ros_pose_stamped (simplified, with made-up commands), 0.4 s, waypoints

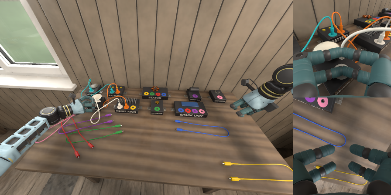R 484 -377 147, 16 7 -98, 34 -94 0, 22, tips 19 -19 109, 19 20 109, -19 19 109, -19 -19 109. L 588 353 57, 75 -63 -22, -64 -77 0, 0, tips 19 4 107, 19 -5 107, -19 -4 103, -19 5 105. Base. Camera 136 7 527, 73 6 -68, 8 -100 0
right_pose: {position: {x: 0.4840, y: -0.3769, z: 0.1465}, orientation: {x: -0.981, y: -0.174, z: -0.087, w: 0.018}}
right_gripper: {position: 0.0224}
right_thumb: {thumb_x: 0.0186, thumb_y: -0.0190, thumb_z: 0.1093}
right_index: {index_x: 0.0186, index_y: 0.0196, index_z: 0.1093}
right_middle: {middle_x: -0.0186, middle_y: 0.0191, middle_z: 0.1093}
right_ring: {ring_x: -0.0186, ring_y: -0.0190, ring_z: 0.1092}
left_pose: {position: {x: 0.5880, y: 0.3535, z: 0.0568}, orientation: {x: 0.736, y: -0.267, z: 0.585, w: 0.214}}
left_gripper: {position: 0.0000}
left_thumb: {thumb_x: 0.0186, thumb_y: 0.0040, thumb_z: 0.1071}
left_index: {index_x: 0.0186, index_y: -0.0051, index_z: 0.1074}
left_middle: {middle_x: -0.0186, middle_y: -0.0044, middle_z: 0.1034}
left_ring: {ring_x: -0.0186, ring_y: 0.0047, ring_z: 0.1046}
base: {forward: 0.0000, left: 0.0000, turn_left: 0.000}

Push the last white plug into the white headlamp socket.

right_pose: {position: {x: 0.4842, y: -0.3772, z: 0.1462}, orientation: {x: -0.981, y: -0.174, z: -0.088, w: 0.018}}
right_gripper: {position: 0.0226}
right_thumb: {thumb_x: 0.0186, thumb_y: -0.0198, thumb_z: 0.1089}
right_index: {index_x: 0.0186, index_y: 0.0194, index_z: 0.1095}
right_middle: {middle_x: -0.0186, middle_y: 0.0191, middle_z: 0.1094}
right_ring: {ring_x: -0.0186, ring_y: -0.0204, ring_z: 0.1092}
left_pose: {position: {x: 0.5827, y: 0.3418, z: 0.1292}, orientation: {x: 0.765, y: -0.262, z: 0.549, w: 0.211}}
left_gripper: {position: 0.0003}
left_thumb: {thumb_x: 0.0186, thumb_y: -0.0043, thumb_z: 0.1014}
left_index: {index_x: 0.0186, index_y: 0.0073, index_z: 0.0971}
left_middle: {middle_x: -0.0186, middle_y: 0.0014, middle_z: 0.0997}
left_ring: {ring_x: -0.0186, ring_y: -0.0016, ring_z: 0.0993}
base: {forward: 0.0001, left: 0.0000, turn_left: 0.000}
